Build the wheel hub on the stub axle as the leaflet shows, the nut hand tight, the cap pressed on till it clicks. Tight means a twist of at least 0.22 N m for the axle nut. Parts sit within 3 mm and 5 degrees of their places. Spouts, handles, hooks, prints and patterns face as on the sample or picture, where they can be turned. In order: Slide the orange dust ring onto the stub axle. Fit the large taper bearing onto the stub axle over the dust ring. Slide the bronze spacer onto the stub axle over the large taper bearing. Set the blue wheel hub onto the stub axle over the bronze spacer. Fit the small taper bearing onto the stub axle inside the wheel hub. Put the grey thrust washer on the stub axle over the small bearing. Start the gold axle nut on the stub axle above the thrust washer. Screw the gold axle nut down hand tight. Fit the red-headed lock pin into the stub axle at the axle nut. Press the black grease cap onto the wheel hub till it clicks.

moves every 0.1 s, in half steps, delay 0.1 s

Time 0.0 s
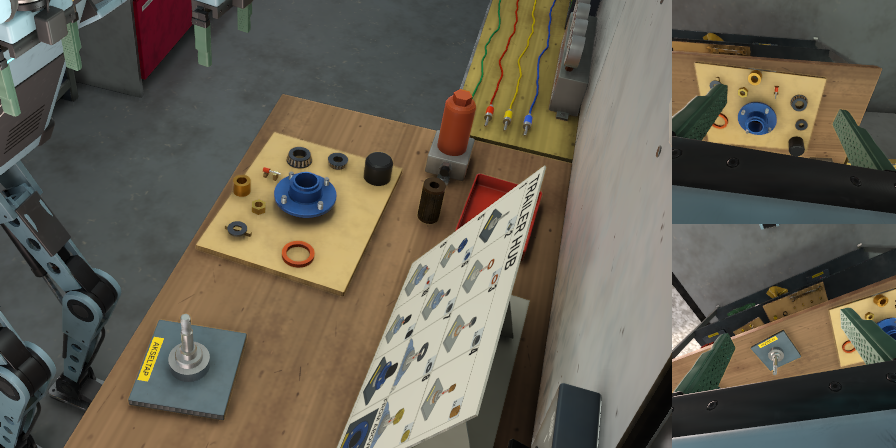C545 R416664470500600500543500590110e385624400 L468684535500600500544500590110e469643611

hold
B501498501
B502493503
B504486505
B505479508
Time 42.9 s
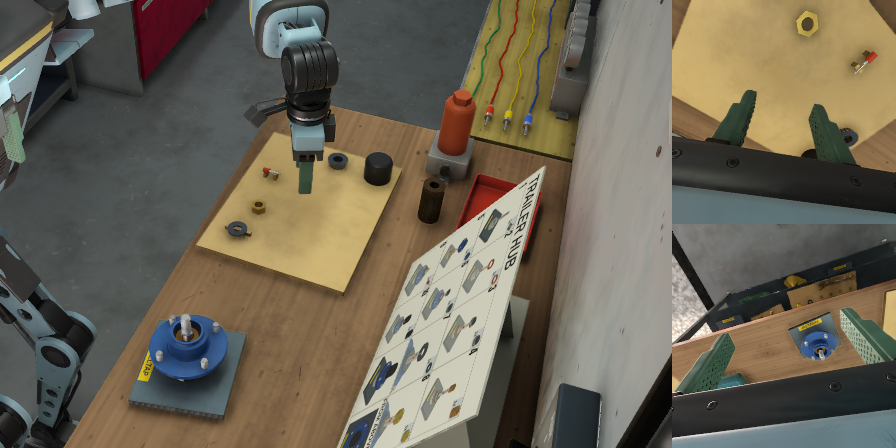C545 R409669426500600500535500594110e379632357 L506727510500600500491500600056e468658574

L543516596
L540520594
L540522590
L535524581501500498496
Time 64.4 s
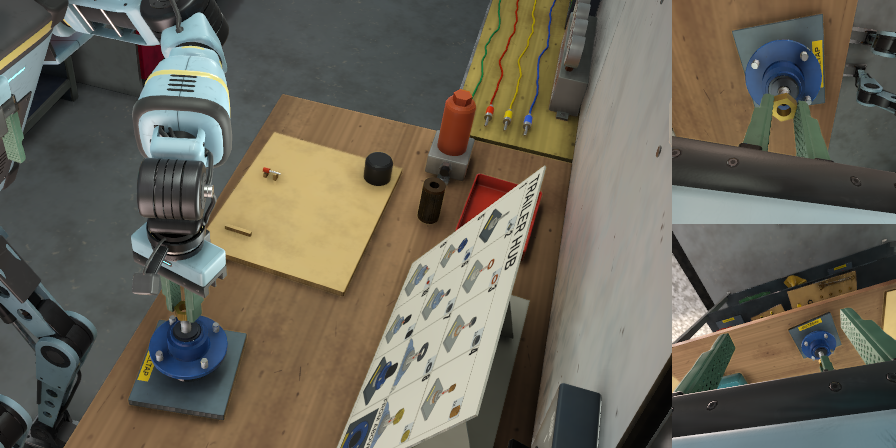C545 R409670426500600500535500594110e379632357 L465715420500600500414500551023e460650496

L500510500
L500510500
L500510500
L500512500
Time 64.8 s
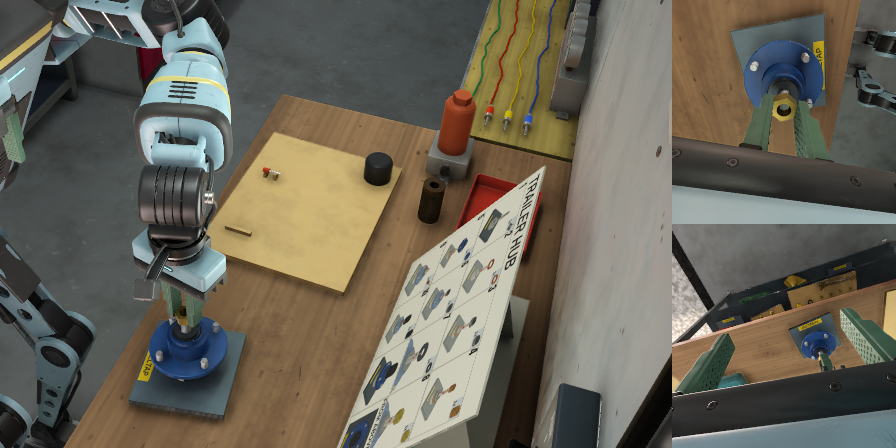C545 R409670426500600500535500594110e379632357 L465718420500600500414500551023e460652496

L500512500
L500510500
L500510500
L500512500
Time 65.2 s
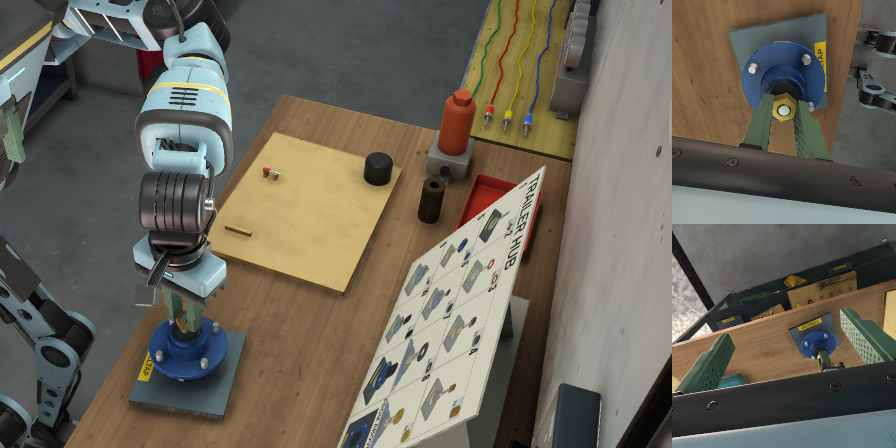C545 R409670426500600500535500594110e379632357 L465720420500600500414500551023e460653496

L498512499
L500500500
hold
hold
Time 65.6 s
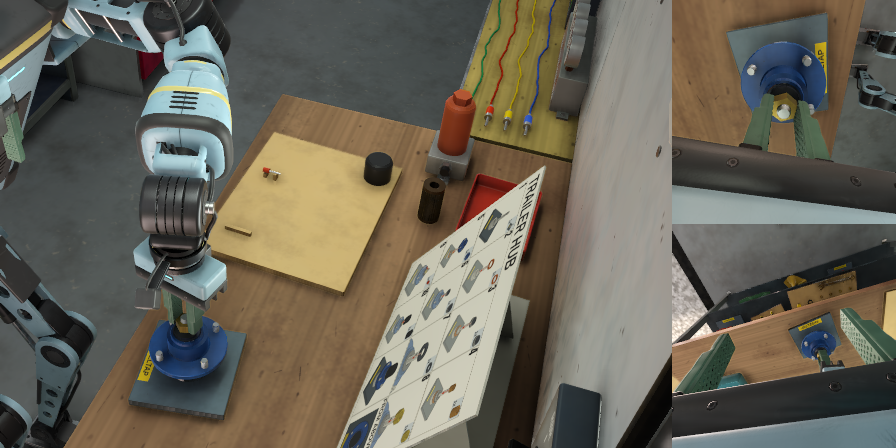C545 R409670426500600500535500594110e379632357 L465721420500600500414500551023e460653496

hold
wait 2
L500500500500544500500
L500500500501588498500
L500500500501604498500e504510502
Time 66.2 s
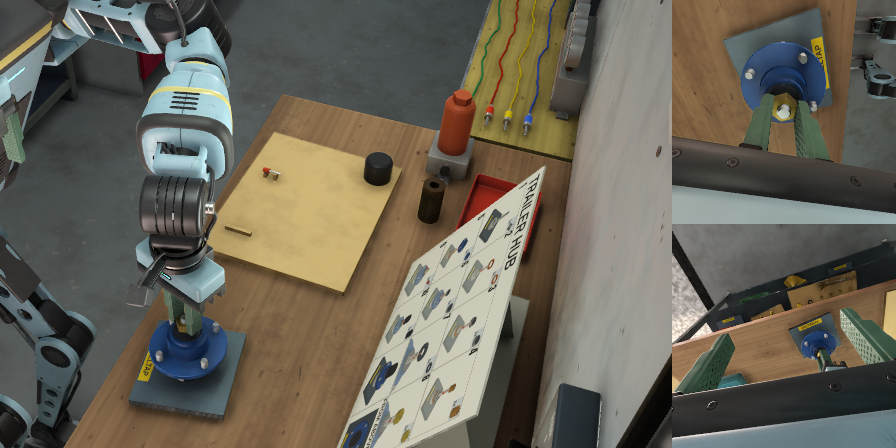C545 R409670426500600500535500594110e379632357 L465721420500600500442500581023e461655496

L500500500500606500500
L500500500500606500500
L500500500500606500500e502506501
L500500500500606500500
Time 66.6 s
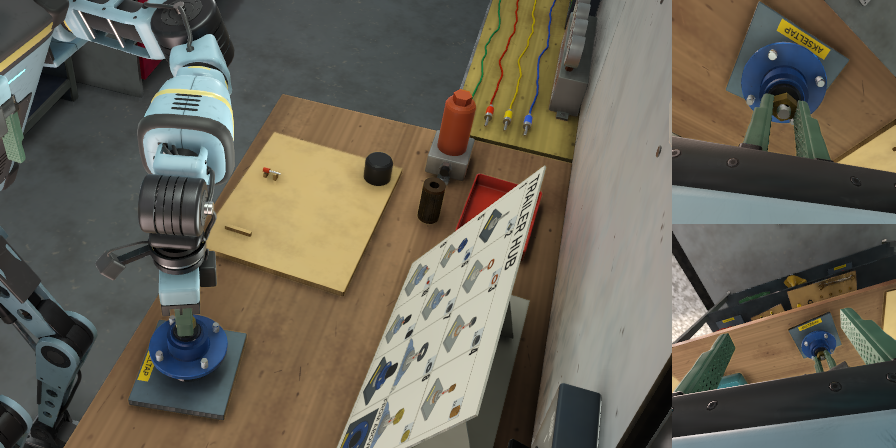C545 R409669426500600500535500594110e379632357 L465721420500600500517500599023e462657496

L500500500501606498500
L500500500500606500500
L500500500500606500500e503508499
L500500500501606498500
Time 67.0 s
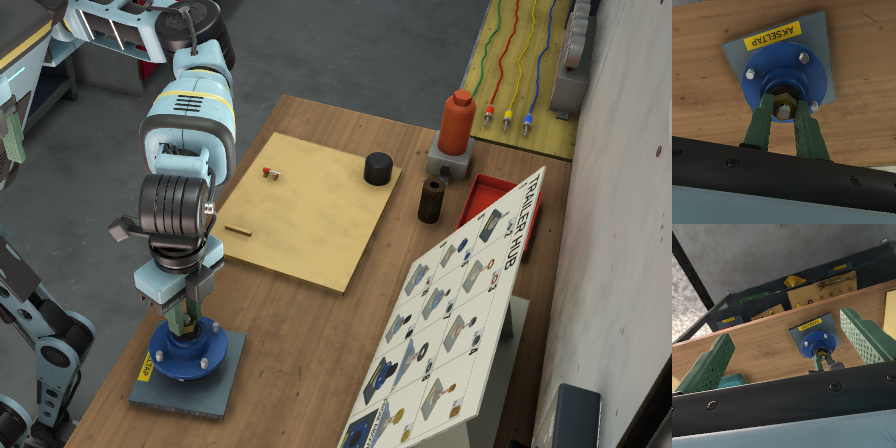C545 R409670426500600500535500594110e379632357 L465721420500600500582500558023e463660497

L500500500501606498500
L500500500501606498500e500504496
L498500499501606498500
L498500499501606498500
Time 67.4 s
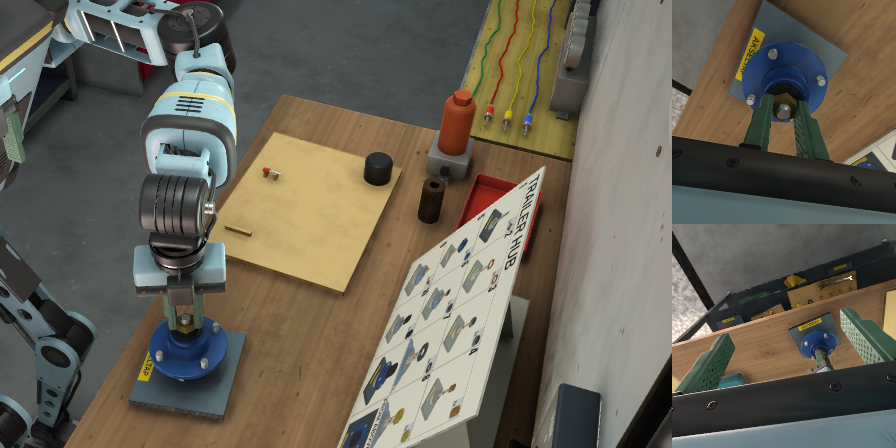C545 R409669426500600500535500594110e379632357 L465721420500600500599500483023e463661497

L498500499501606498500e500506496
L498500499501608498500
L498500499501608498500
L498500499500606500500e500504496
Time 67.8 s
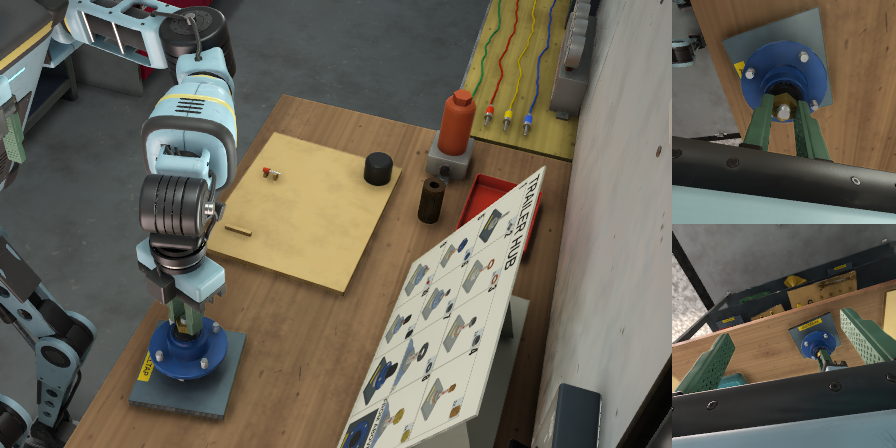C545 R409670426500600500535500594110e379632357 L465721420500600500565500424023e463663497

L498500499500606500500
L498500499501606498500
L498500499503606499500e498504499
L498502499503606499500
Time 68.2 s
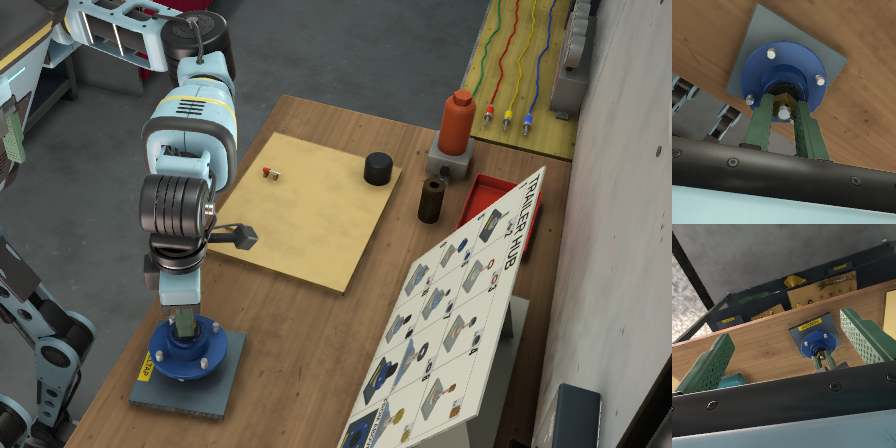C545 R409670426500600500535500594110e379632357 L465721420500600500482500402023e463664497

L497502501500608500500
L497502501502608501500e500504500
L497502501502606501500
L497502501500606500500
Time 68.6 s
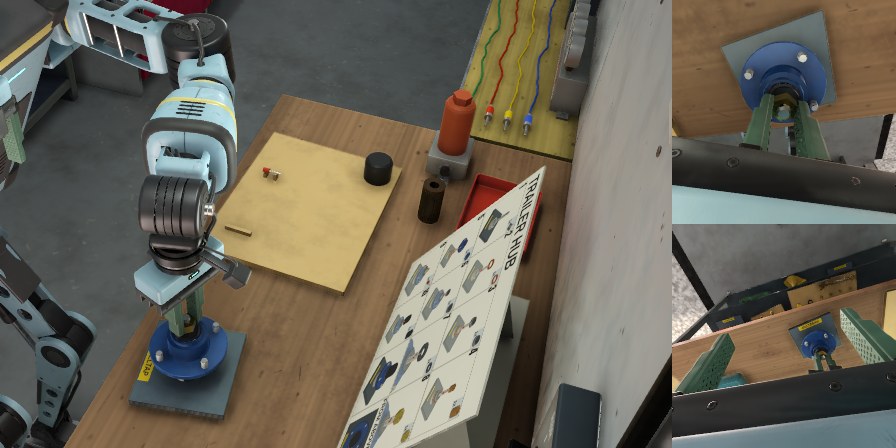C545 R409670426500600500535500594110e379632357 L465721419500600500417500444023e464665497

L497502501502600501512e499502502
L497502501502562501500
L500500500500522500500
hold
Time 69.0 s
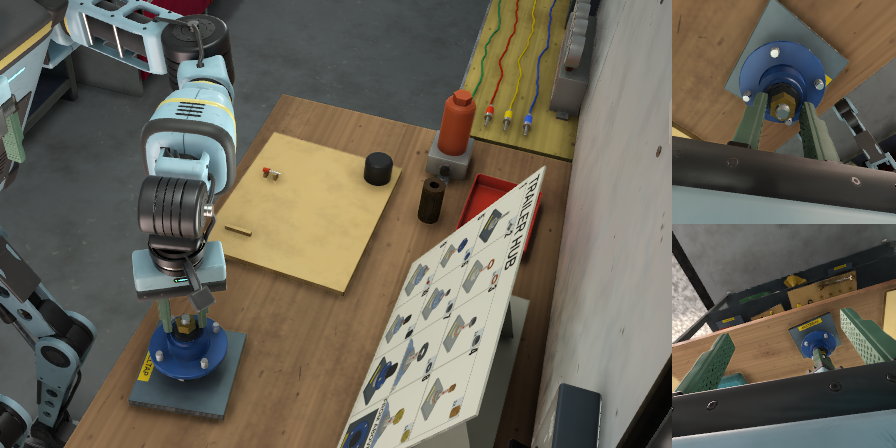C545 R409670426500600500535500594110e379632357 L465721420500600500402500479035e463666497

hold
hold
hold
L500500500500454500500
L500500500500408500500
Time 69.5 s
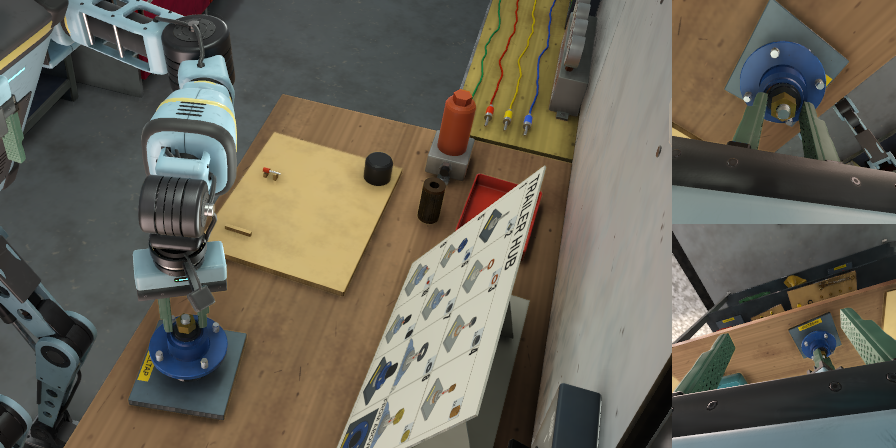C545 R409670426500600500535500594110e379632357 L465721420500600500406500466035e463666497

L500500500500388500500e499492502
L500500500500388500500
L500500500500388500500
L500500500500388500500e499492502
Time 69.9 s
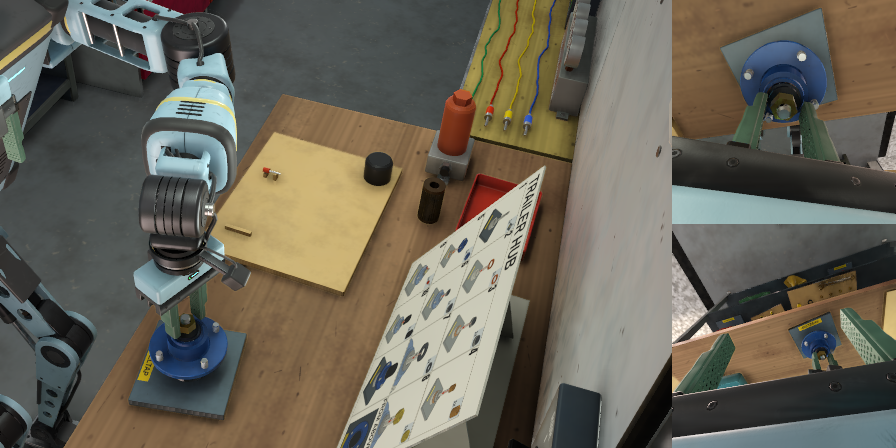C545 R409669426500600500535500594110e379632357 L465721420500600500452500412035e463665497

L500500500500386500500
L500500500500386500500
L500500500500388500500e499494502
L500500500500388500500
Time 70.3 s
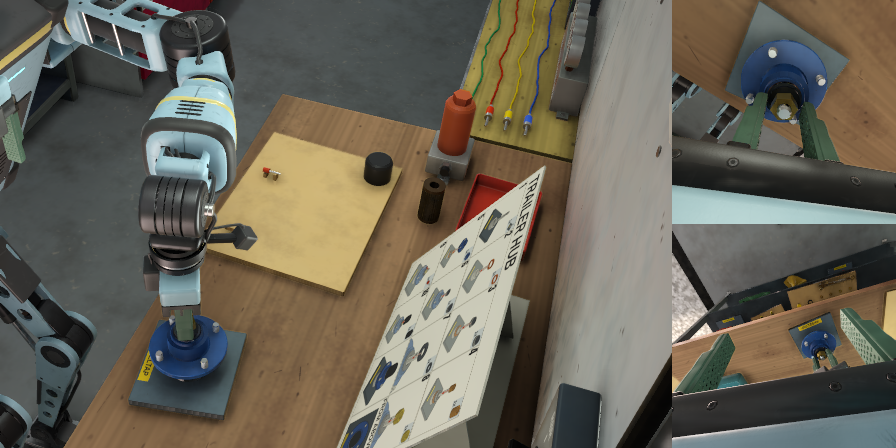C545 R409670426500600500535500594110e379632357 L465721420500600500543500410035e463664497

L500500500500388500500
L500500500500388500500e498490499
L500500500500388500500
L500500500500388500500
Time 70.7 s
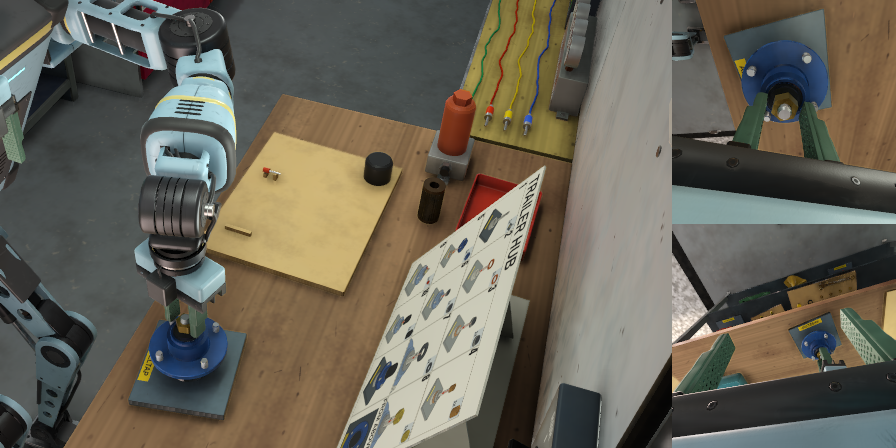C545 R409670426500600500535500594110e379632357 L465721420500600500592500461035e463662497

L500500500500388500500e498492504
L500500500498386499500
L500500500498386499500e498486499
L500500500499388502500
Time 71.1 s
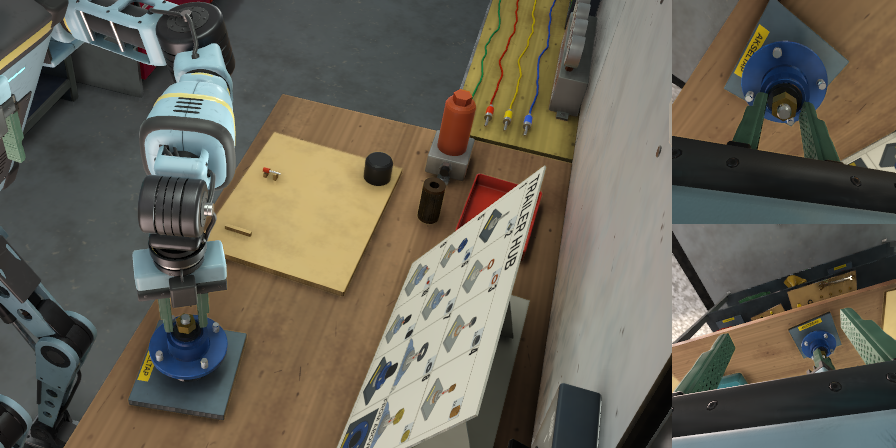C545 R409670426500600500535500594110e379632357 L465721420500600500585500552035e463660497

L500498500499388502500
L500500500500396500500e496488498
L500500500500434500500
L500498500500476500500
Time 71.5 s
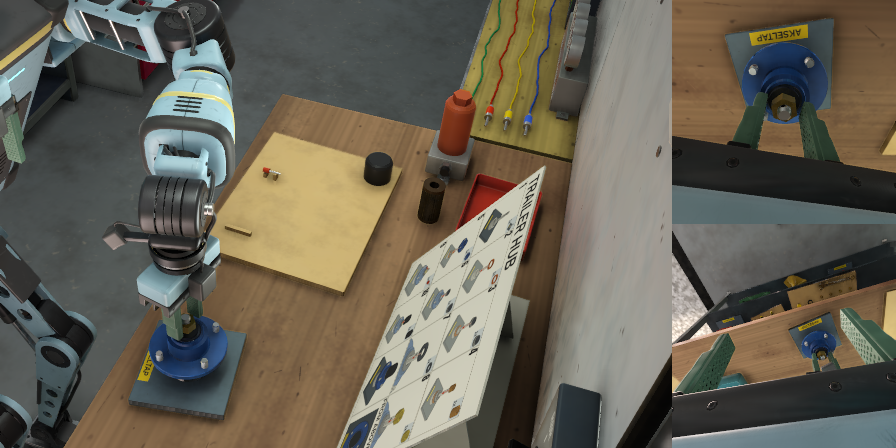C545 R409670426500600500535500594110e379632357 L465721420500600500532500595035e462658496

L500500500500496500500
L500500500500500500482
hold
hold
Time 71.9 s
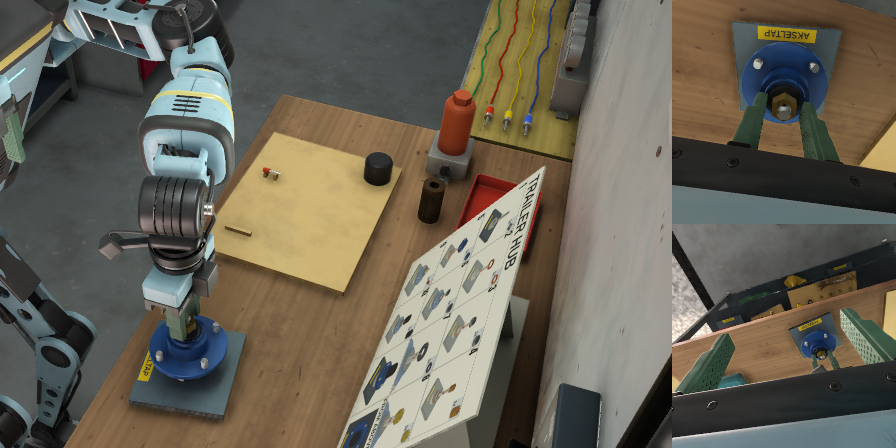C545 R409670426500600500535500594110e379632357 L465721420500600500530500595026e462658496

hold
L500500500500508500500
L500500500500546500500
L500500500500588500500
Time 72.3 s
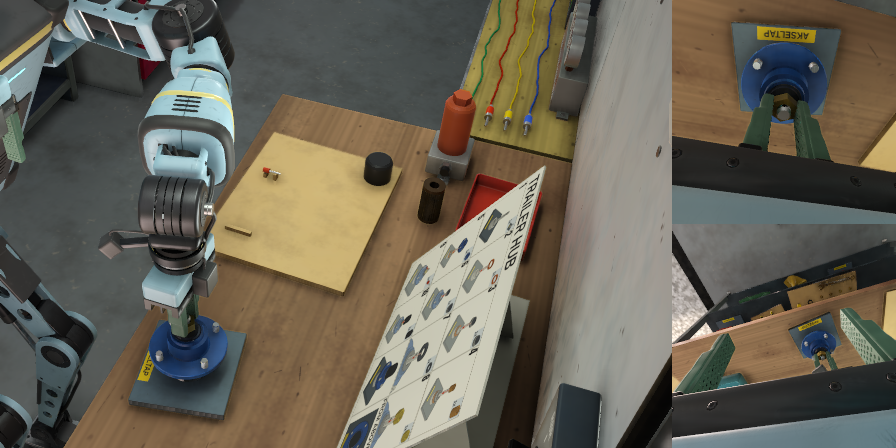C545 R409670426500600500535500594110e379632357 L465721420500600500544500590023e462659497

L500500500500608500500e502506501
L500500500500612500500
L500500500500612500500
L500500500500612500500e502508496
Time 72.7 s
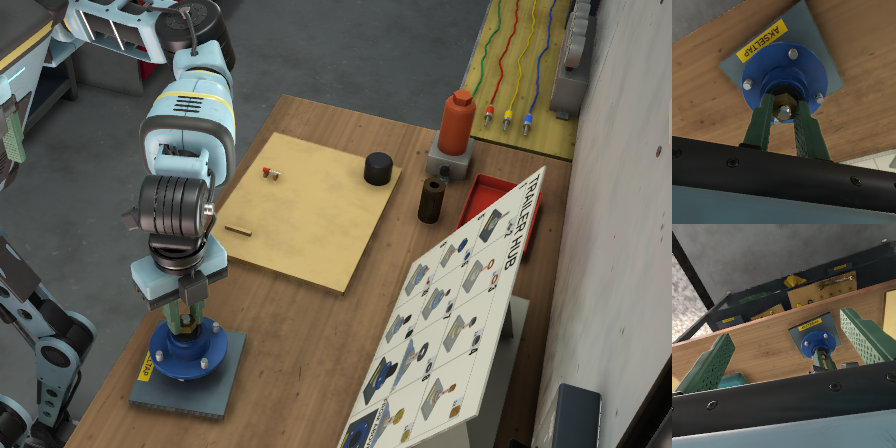C545 R409669426500600500535500594110e379632357 L465721420500600500592500540023e463661497

L498500499500614500500
L498500499501614498500
L498500499501612498500e500508496
L498500499500612500500
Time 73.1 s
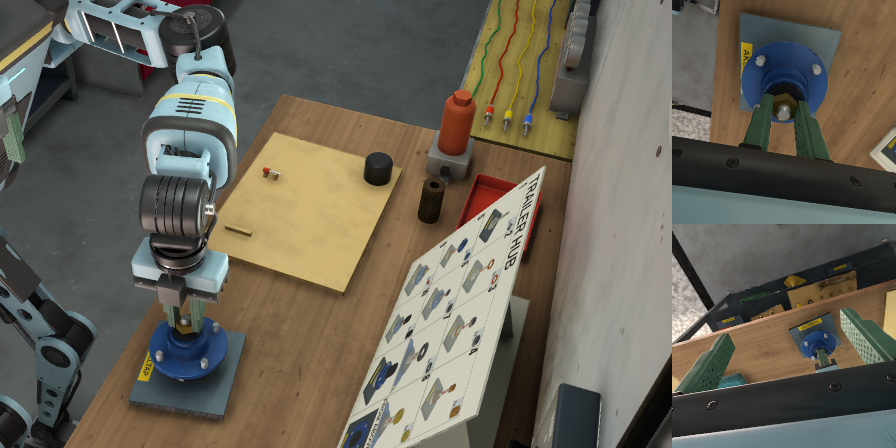C545 R409670426500600500535500594110e379632357 L465721420500600500591500458023e463663497

L498500499500614500500e500506496
L498500499500614500500
L498500499500612500500e500502500
L498500499500612500500
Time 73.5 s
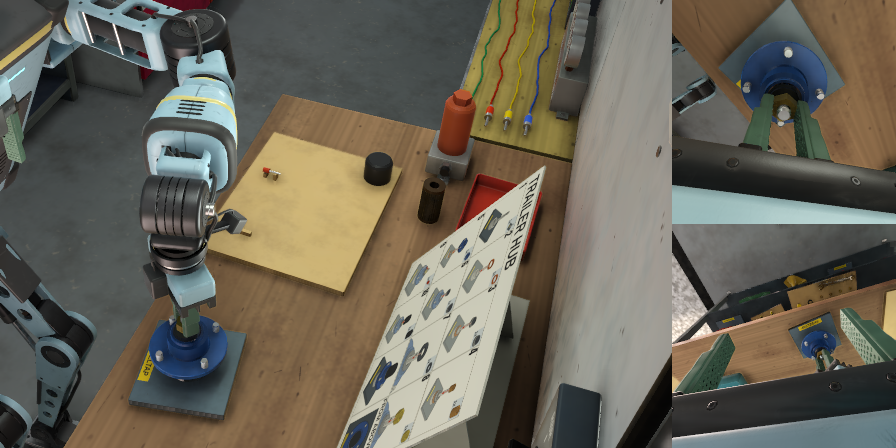C545 R409670426500600500535500594110e379632357 L465721420500600500530500405023e463664497

L498500499501612498500
L497500501501612498500e500504500
L497500501500614500500
L497500501502614501500
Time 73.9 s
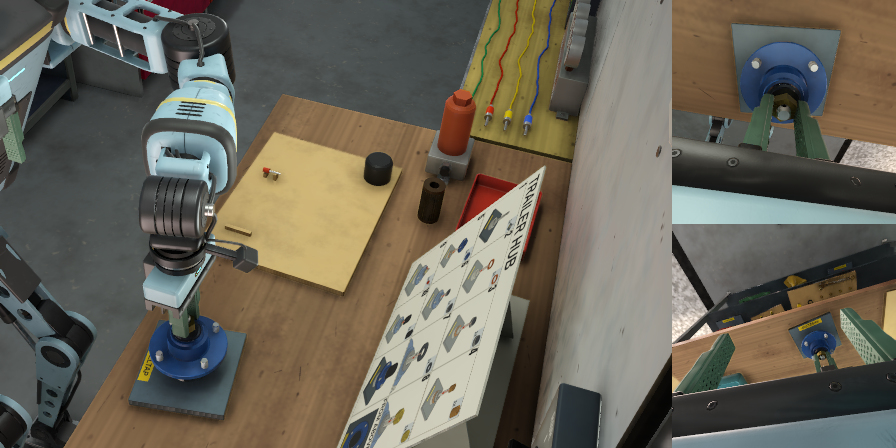C545 R409669426500600500535500594110e379632357 L465721419500600500440500420023e464665497

L497500501502612501500e499502497
L497500501502604501512
L497500501502566501500
L499500502500526500500
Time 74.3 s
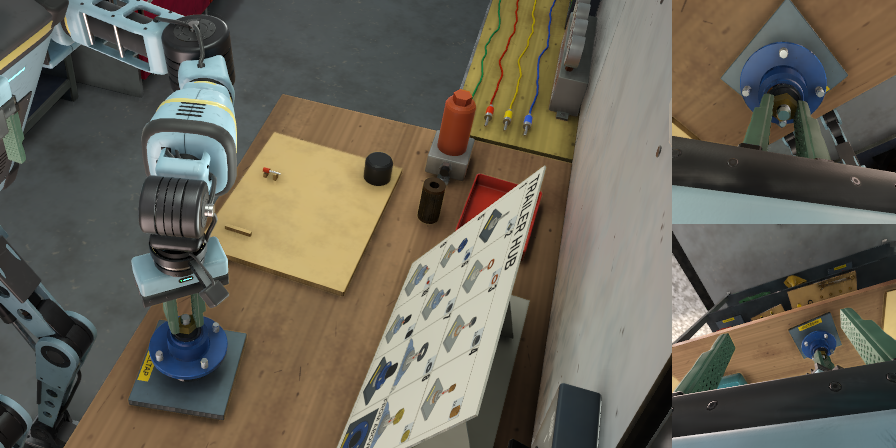C545 R409670426500600500535500594110e379632357 L465721419500600500403500476035e463666497

hold
hold
hold
L500500500500452500500
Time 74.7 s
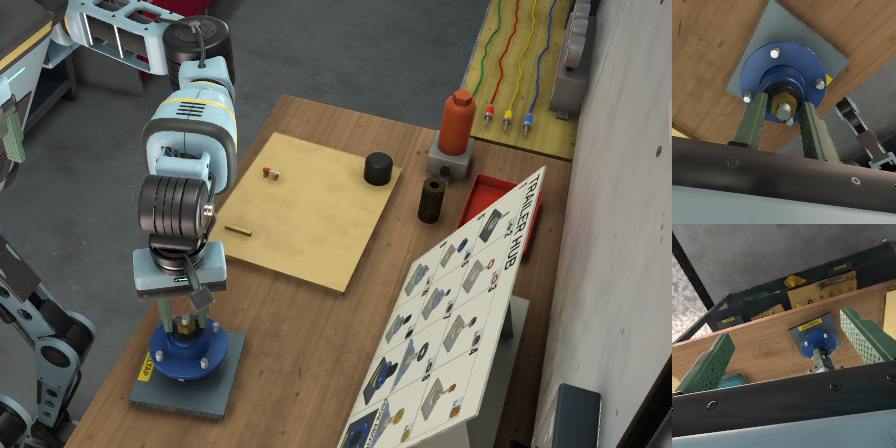C545 R409670426500600500535500594110e379632357 L465721420500600500402500479035e464666497

L498500499500406500500e498494495
L500500500500388500500
L500500500500388500500e499492502
L500500500500388500500
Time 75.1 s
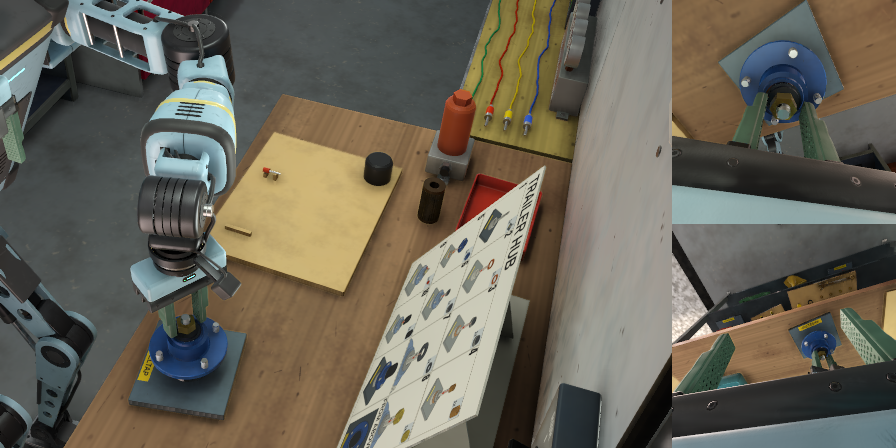C545 R409670426500600500535500594110e379632357 L465721420500600500435500424035e464665497

L500500500500388500500
L500500500500388500500e498492499
L500500500500388500500
L500498500498388499500
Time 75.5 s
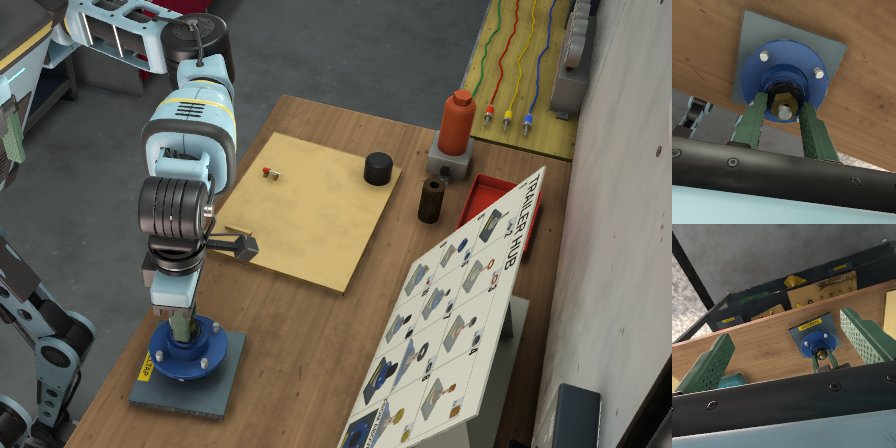C545 R409669426500600500535500594110e379632357 L465721420500600500523500403035e463664497

L500500500498386499500e501494503
L500500500500386500500
L500500500499388502500e498488499
L500500500499388502500
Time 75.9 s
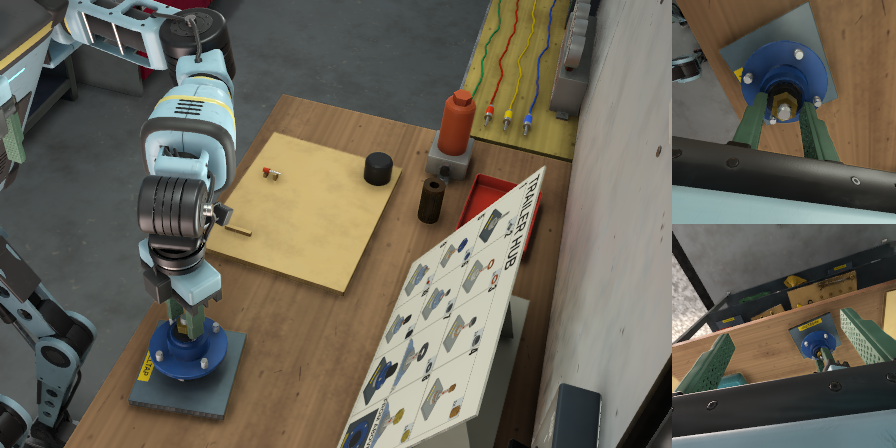C545 R409669426500600500535500594110e379632357 L465721420500600500588500452035e463663497

L502500501500388500500
L500502500500388500500e498492499
L500500500500388500500
L500498500500388500500
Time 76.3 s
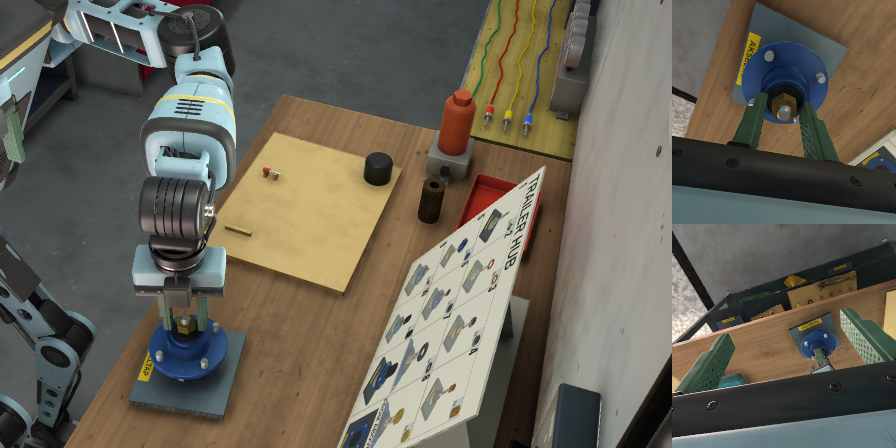C545 R409670426500600500535500594110e379632357 L465721420500600500594500533035e463661497

L500498500500386500500e497490501
L500500500498386499500
L500500500498396499500e498488499
L500500500500434500500
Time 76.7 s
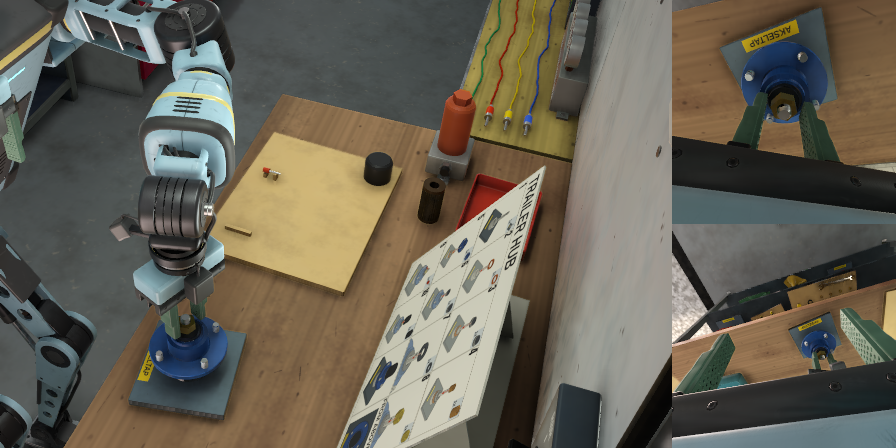C545 R409670426500600500535500594110e379632357 L465721420500600500541500591035e462659497

hold
L500502500
L500502500499500502482
L500500500
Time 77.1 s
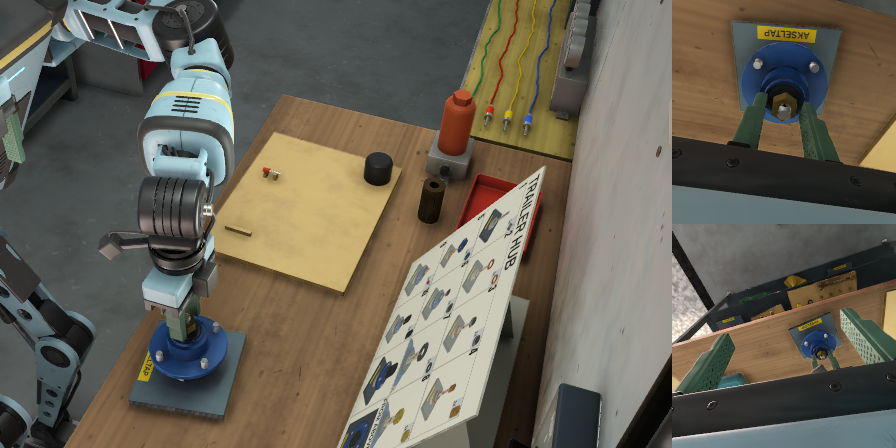C545 R409670426500600500535500594110e379632357 L465721420500600500531500595035e462659496

L500500500500500500500
hold
L500500500500508500500
L500500500500548500500
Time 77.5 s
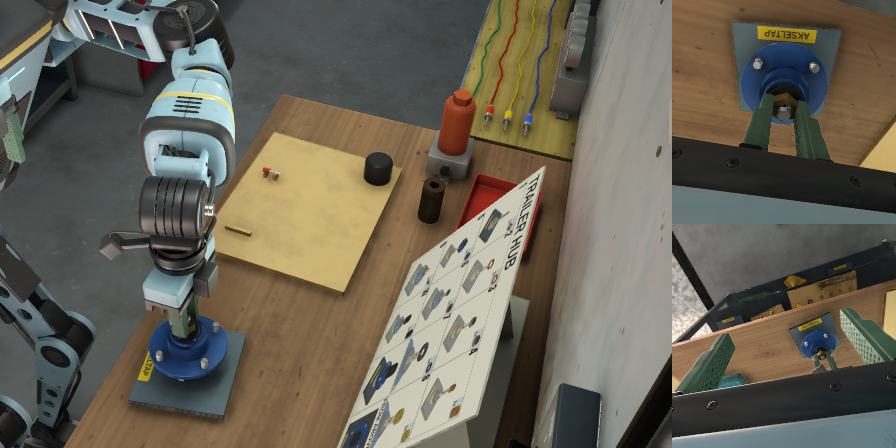C545 R409670426500600500535500594110e379632357 L465721420500600500531500595023e462659497

L500500500500588500500e502504501
L500500500500608500500
L500500500501612498500
L500500500500612500500e501506498
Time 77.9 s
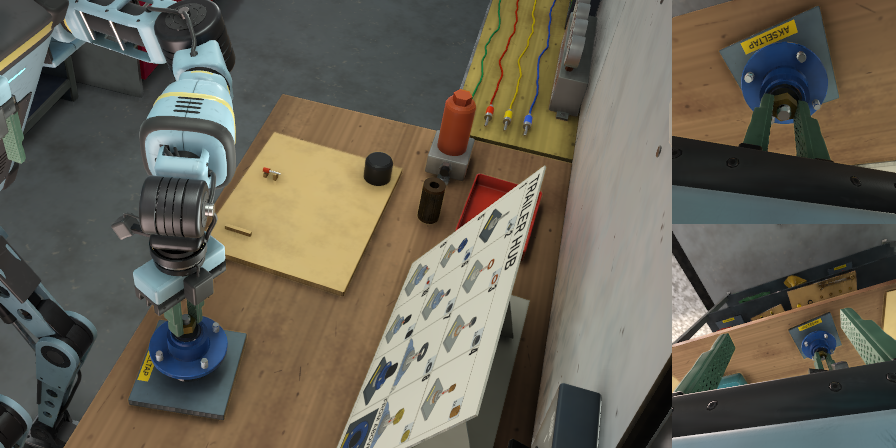C545 R409670426500600500535500594110e379632357 L465721420500600500587500549023e463661497

L498500499500612500500
L498500499501612498500
L498500499500612500500
L498500499500614500500e501504503
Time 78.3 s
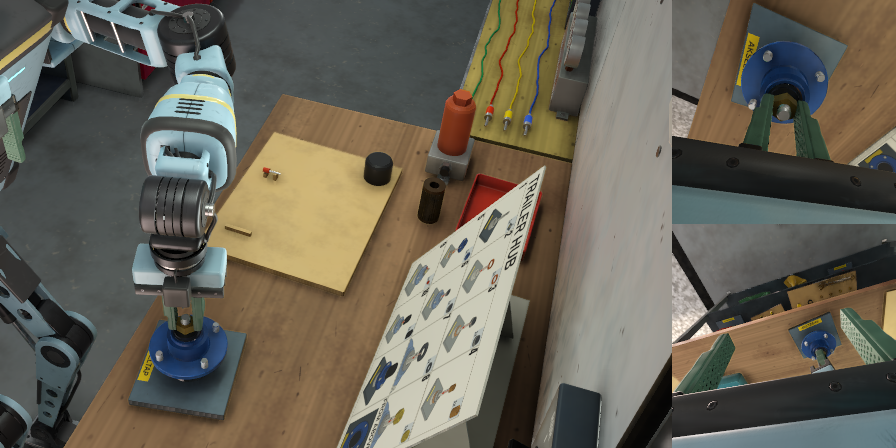C545 R409670426500600500535500594110e379632357 L465721420500600500598500478023e463663497

L498500499501614498500
L498500499501612498500
L498500499500612500500e501508498
L498500499500614500500
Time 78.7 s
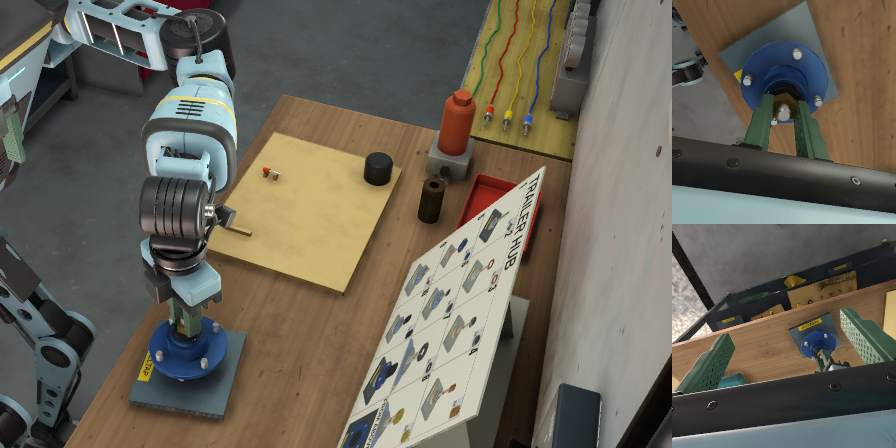C545 R409670426500600500535500594110e379632357 L465721420500600500540500408023e463664497

L498500499500614500500e500502500
L498500499500612500500
L498500499500612500500
L498500499500612500500e500504500
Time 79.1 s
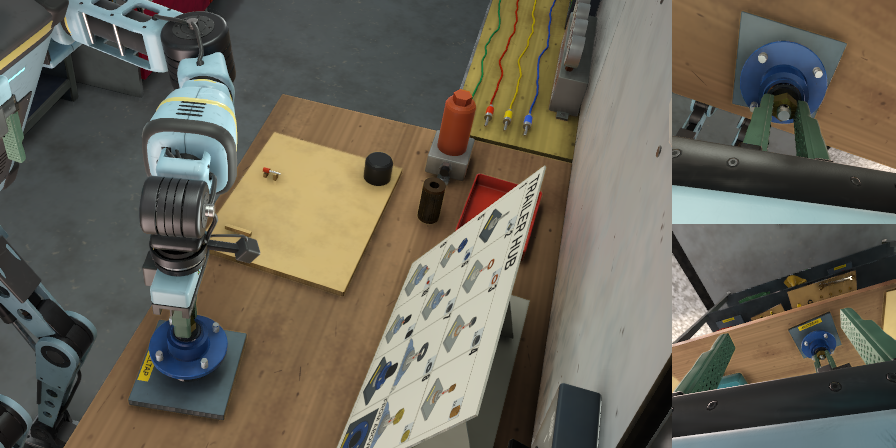C545 R409669426500600500535500594110e379632357 L465721420500600500468500405023e464666497

L497500501500612500500
L497500501501614498500
L497500501501606498512e500502496
L497500501500566500500
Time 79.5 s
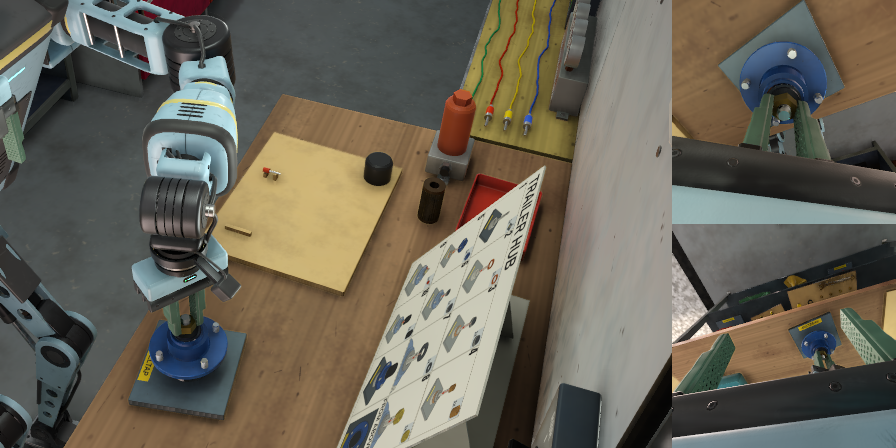C545 R409670426500600500535500594110e379632357 L465722420500600500405500468027e464666497

L500500500500524500500
hold
hold
hold
